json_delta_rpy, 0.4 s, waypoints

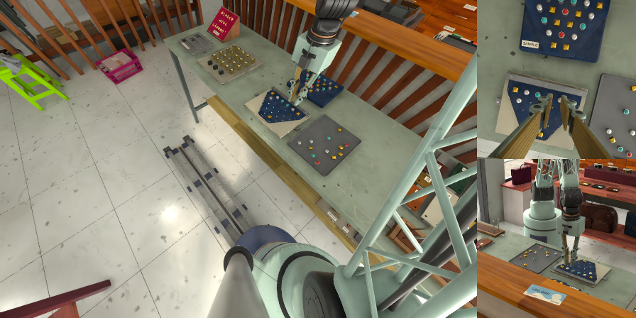R 657 323 938, 0 1 -100, -25 -97 -1, 22. Camera 34 243 1457, 38 24 -89, 52 -85 0

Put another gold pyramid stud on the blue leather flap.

{"arm": {"position": {"x": -4.0, "y": -147.9, "z": 0.3}, "rotation": {"roll": -0.9, "pitch": 0.1, "yaw": 6.0}}}
